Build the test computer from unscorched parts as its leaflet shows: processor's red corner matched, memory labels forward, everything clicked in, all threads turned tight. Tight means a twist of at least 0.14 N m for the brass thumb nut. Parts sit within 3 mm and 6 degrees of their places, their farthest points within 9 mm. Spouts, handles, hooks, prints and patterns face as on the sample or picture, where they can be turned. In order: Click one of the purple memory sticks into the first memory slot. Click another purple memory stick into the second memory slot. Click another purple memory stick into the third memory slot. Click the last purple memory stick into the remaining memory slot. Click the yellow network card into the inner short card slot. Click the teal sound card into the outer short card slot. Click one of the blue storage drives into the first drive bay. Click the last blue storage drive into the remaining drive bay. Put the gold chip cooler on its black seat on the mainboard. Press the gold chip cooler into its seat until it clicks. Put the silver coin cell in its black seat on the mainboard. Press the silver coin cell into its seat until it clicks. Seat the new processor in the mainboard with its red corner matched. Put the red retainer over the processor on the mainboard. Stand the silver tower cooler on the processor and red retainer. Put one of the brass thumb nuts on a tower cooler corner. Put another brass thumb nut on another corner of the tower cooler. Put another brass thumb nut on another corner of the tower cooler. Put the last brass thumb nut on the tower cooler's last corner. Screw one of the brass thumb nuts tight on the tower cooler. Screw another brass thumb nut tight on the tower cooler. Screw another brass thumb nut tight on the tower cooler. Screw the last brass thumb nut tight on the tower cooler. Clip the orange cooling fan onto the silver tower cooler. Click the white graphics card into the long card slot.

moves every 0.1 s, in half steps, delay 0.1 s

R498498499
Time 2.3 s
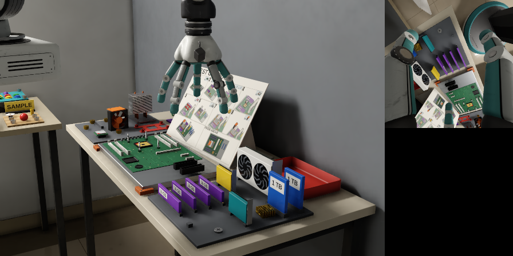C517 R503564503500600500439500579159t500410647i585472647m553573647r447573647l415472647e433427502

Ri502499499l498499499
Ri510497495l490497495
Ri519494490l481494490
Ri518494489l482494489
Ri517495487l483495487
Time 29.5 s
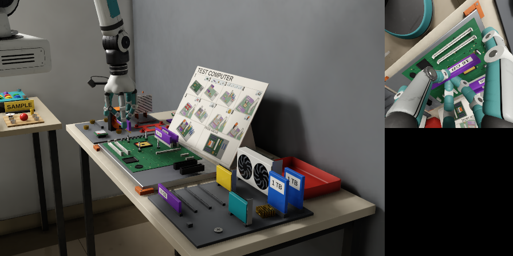C517 R438609618504600502587495548004t500492645i589471645m505509646r494509646l409471644e416452584

R488562519
R496550505
R498534499
R499518497
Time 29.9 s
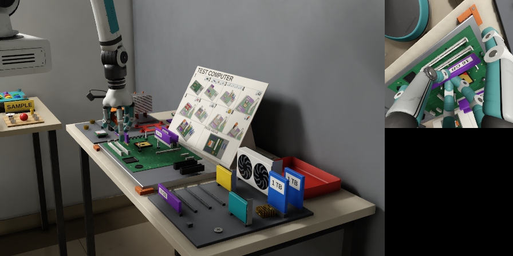C517 R436620621504600502587496548004t500492645i589471645m505509646r494509646l410470645e417460589

hold
Rm482471471r519471470l501501501
hold
hold
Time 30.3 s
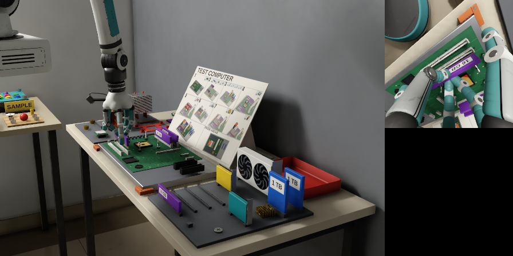C517 R436621621504600502587495548004t500492645i589471645m505509646r494508646l410471645e417462590

hold
R500498496
R500498494
hold
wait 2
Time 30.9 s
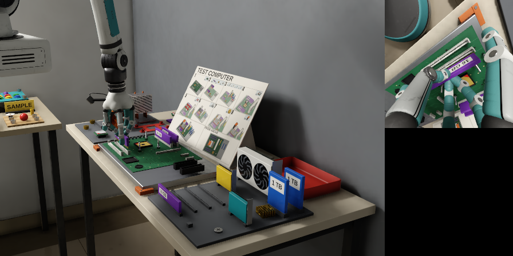C517 R436621621504600503587495548004t500492645i589471645m505509646r494508646l411471646e418462590

R501504498499498504500
R503512499500496506500
R502518501
R499520497
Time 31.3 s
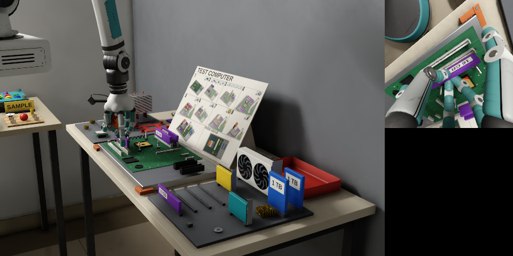C517 R437623621501600502587498550004t500492645i589471645m505509646r494508646l411471646e419464590

R499524497
R499526497
R500530496
R498532495t500535467m481473472r520472471
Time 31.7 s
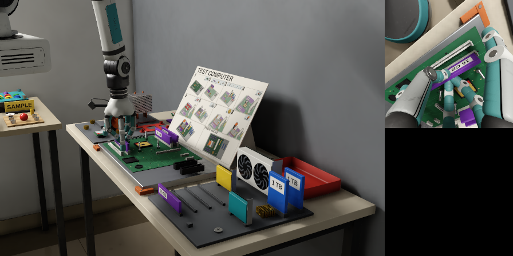C517 R437627621501600503587498550003t500492645i589471645m505508645r494508645l411471646e420468592

R498532495
hold
hold
R499514497t500519487m490484488r511484488
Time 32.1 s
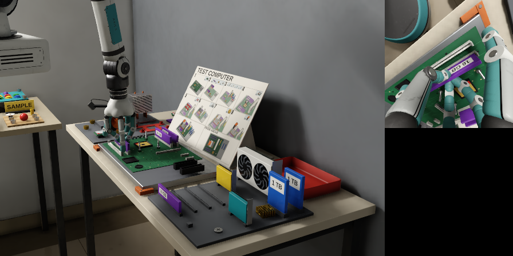C517 R437627621502600503587497550003t500493644i589471645m505509645r494509645l411471646e420468592

R501496498t500499500m500499500r500499500
R501480496t500499500m500499500r500499500
R502464494m500500499r500500499
R509434482t500501499
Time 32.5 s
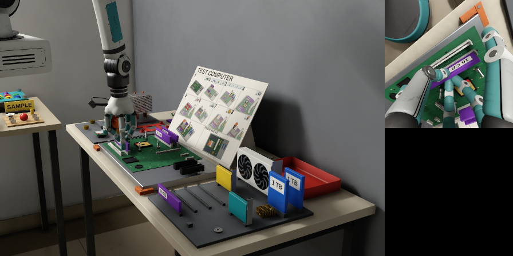C517 R437625621501600502587498550008t500490645i589471645m507511647r493511647l411471646e420466591

R518416464t500497500i506498497m501502499r499502499l494498497
R538436435t500492501i513496492m504505500r497505500l487496492
R556468410t500491502i516495490m504505501r496506501l484495489
R565494399497500501500i513496491l485495489
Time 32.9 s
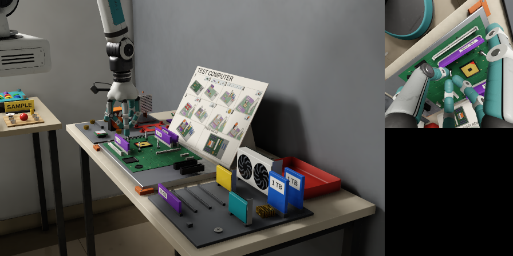C517 R443611611501600503587498550015t500486645i597468641m509513645r491513646l403469641e420453582

R565510394t500496501i511497492m502502501l489496491
R563516394i508497494l492497494
R565516394498502499500l496499497
R566516392i502499498l498499498
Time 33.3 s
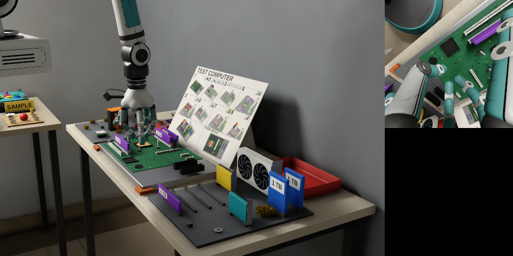C517 R460613585500600502587499550024t500480647i611464631m511516646r489516647l388463630e436453566

R566516392i502500498
R567516395
R567516395i502499498
R565516394497502501500i503499497
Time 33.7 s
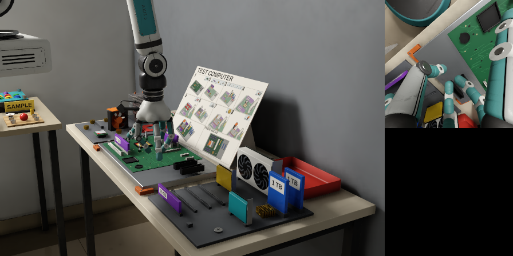C517 R474617562500600502587499549024t500480647i611464631m511516646r489516647l387463629e448456550

R565516394
R565516394i501500499
R567514395i501499498
R562514402i502499498
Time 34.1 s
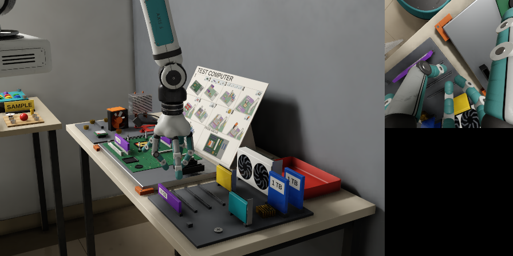C517 R489621538499600501587500549024t500480647i611464631m511516646r489516647l387463629e456462533

R554512411
R538508435
R523504462i501500499
R511502483
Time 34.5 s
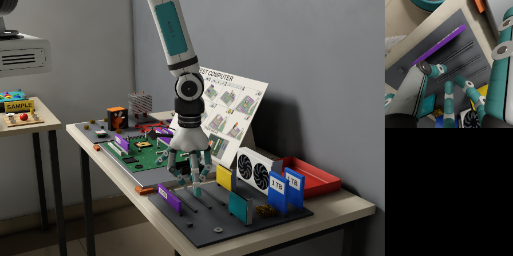C517 R498623523499600501587500549024t500480647i613463629m511516646r489516647l387463629e459466523

hold
R497498501
R497498501498500499500
hold
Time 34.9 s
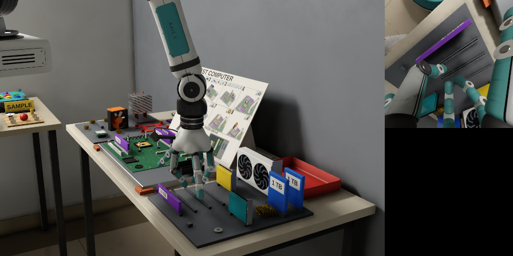C517 R499623523500600500587500549024t500480647i613463629m511516646r489516647l387463629e459467522

hold
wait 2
R497498501
R497498503
hold
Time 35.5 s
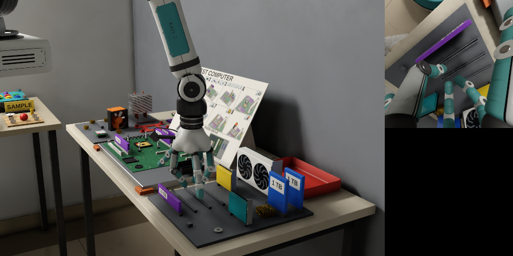C517 R499623523500600500587500549024t500480647i613463629m511516646r489516647l387463629e459467523

hold
hold
B496502500
B485508500
B474514500
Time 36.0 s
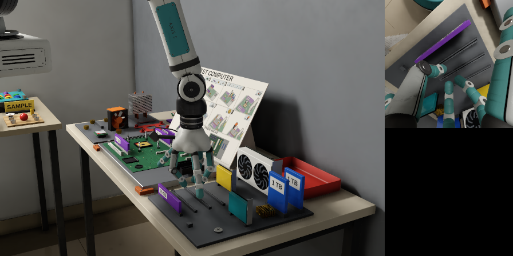C517 R498624523499600500587501549024t500480647i613463629m511516646r489516647l387463629e456466522

B469517500
B475514500
B488507500
hold
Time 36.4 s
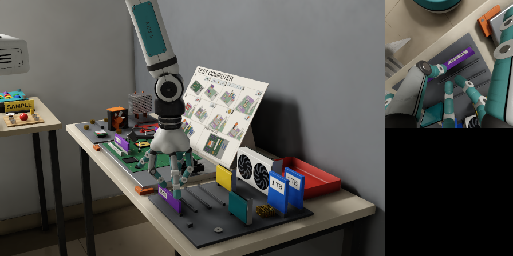C517 R483622520500600500587500548024t500480647i613463629m511516646r489516647l387463629e444467521

hold
hold
hold
hold
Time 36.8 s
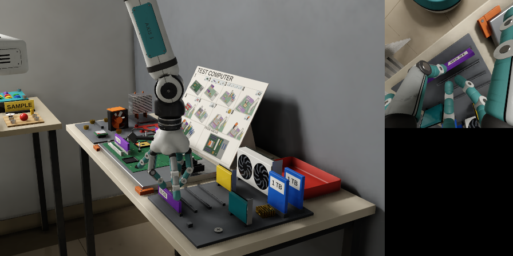C517 R485624521499600500587501549024t500480647i613463629m511516646r489516647l387463629e445467521

hold
hold
hold
R498508499
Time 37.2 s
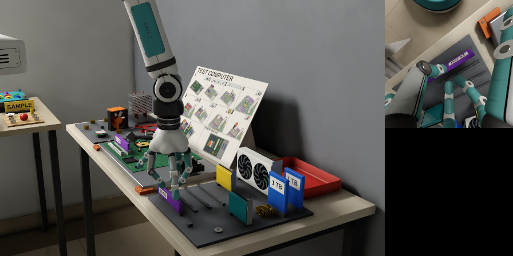C517 R484623521500600500587500549024t500480647i613463629m511516646r489516647l387463629e445467521

R497516497
R497512497
hold
hold
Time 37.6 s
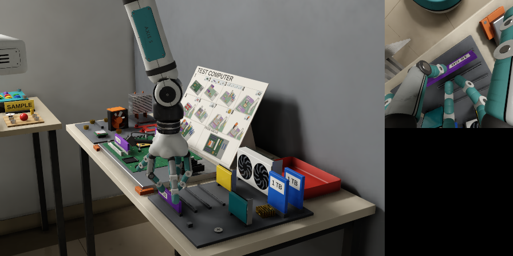C517 R484626520499600500587501549024t500480647i613463629m511516646r489516647l387463629e446469520

R497506501501502498500t500502500m499499500r501498500
R498514499t500505500m498496500r503496500
R498516499t500505500m497496500r503496500
R498514499501500498500t500505500m497496500r503495500
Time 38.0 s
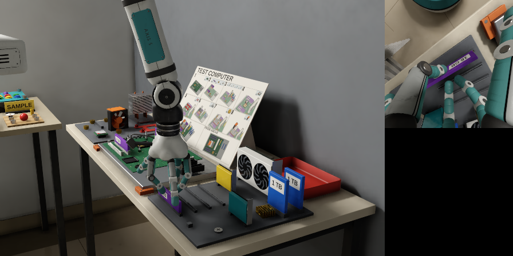C517 R484627520500600500588500548020t500482647i613463629m511515647r489515647l387463629e446470520

Rt500505500m497496500r503495500
R498498499t500505500m497496500r503495500
R497484501t500505500m497496500r504495500
R493468506t500500499r501499499
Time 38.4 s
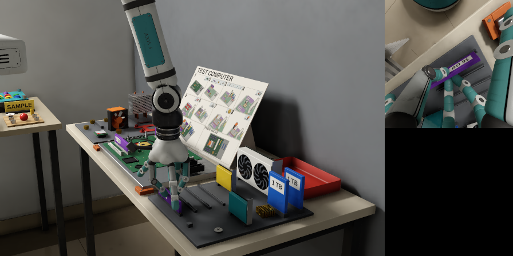C517 R484629520501600500588499548009t500488647i613463629m507510647r492510648l387463629e447472520

R482454530t500516490i497501502m491488491r510487490l502501503
R467450558t500530476i495502505m484478479r517477478l504502504
R453458583t500538465i494502505m479472469r522471469l506502505
R444470599t500536466i494502505m480473471l506502505
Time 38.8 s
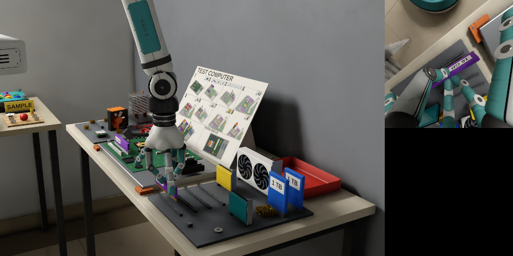C517 R479620529501600500588499548004t500490646i610464632m506508646r494508646l390464632e441461528

R440476603503500499500i494502505l506502505
R440476603i494502505m481472471l506502505
R442474604t500535468i494502504l506502504
R442474604i495502504r520471470l506502504
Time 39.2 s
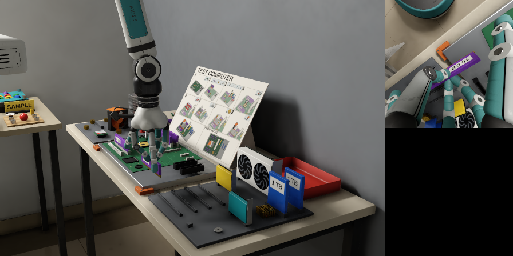C517 R468615550502600501588498548003t500491645i604466637m505508646r494508646l396466637e436456540

R442476604i496501503l506502504
R443476602503500499500i496501502l507502504
R443476602i500500499l506502504
R443474602i501500499l505502502
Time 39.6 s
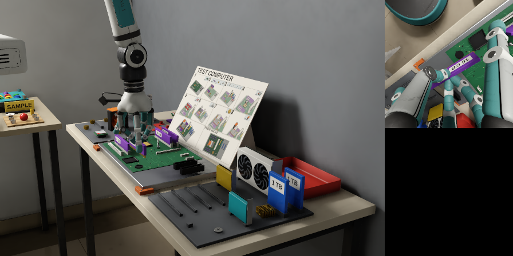C517 R454609576503600501588497548003t500491645i596469642m505508646r494508646l405469642e422450559

R443474602i497501502
R445476603503498499500i494502503l502501501
R446482601i496501502l502501501
R446492595i497501501
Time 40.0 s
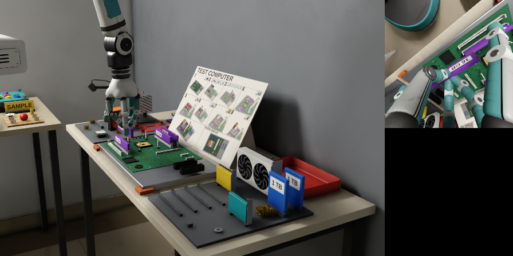C517 R442604600504600502587496548003t500491645i593470643m505508646r494508646l409471644e410448571

R456518580i497501501
R465542562
R478558539
R488562519503500499500
